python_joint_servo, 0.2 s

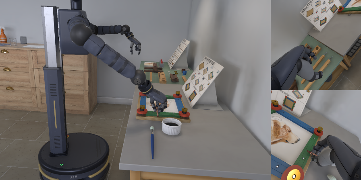R joints 27 88 -63 86 113 -15 -7, 460 -549 62, 7 22 -97, 98 -19 3, 2, tips 15 38 124, 24 55 125, 6 55 125, -10 40 58, -21 40 53. L joints 53 72 -52 111 80 -59 0, 514 302 224, 1 0 -100, -82 57 0, 28, tips 15 -17 125, 15 -77 126, 6 -43 74, -10 -40 66, -21 -39 60. Torso joints 690. Base. Camera 120 -1543 501, 20 93 -31, 98 -20 4
right.servo_j([0.476, 1.535, -1.104, 1.498, 1.973, -0.260, -0.126])
right.gripper.move(0.002)
right.move_thumb(0.015, 0.038, 0.124)
right.move_index(0.024, 0.055, 0.125)
right.move_middle(0.006, 0.055, 0.125)
right.move_ring(-0.010, 0.040, 0.058)
right.move_little(-0.021, 0.040, 0.053)
left.servo_j([0.927, 1.258, -0.912, 1.941, 1.402, -1.022, 0.003])
left.gripper.move(0.028)
left.move_thumb(0.015, -0.017, 0.125)
left.move_index(0.015, -0.077, 0.126)
left.move_middle(0.006, -0.043, 0.074)
left.move_ring(-0.010, -0.040, 0.066)
left.move_little(-0.021, -0.039, 0.060)
torso.move(0.690)
base.move(0.000, 0.000, 0.000)

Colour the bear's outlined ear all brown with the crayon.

right.servo_j([0.525, 1.523, -1.115, 1.568, 1.490, -0.276, 0.311])
right.gripper.move(0.000)
right.move_thumb(0.017, 0.058, 0.116)
right.move_index(0.022, 0.046, 0.121)
right.move_middle(0.005, 0.045, 0.121)
right.move_little(-0.021, 0.040, 0.052)
left.servo_j([0.926, 1.259, -0.912, 1.941, 1.403, -1.021, 0.002])
left.move_index(0.016, -0.077, 0.125)
left.move_little(-0.021, -0.040, 0.060)
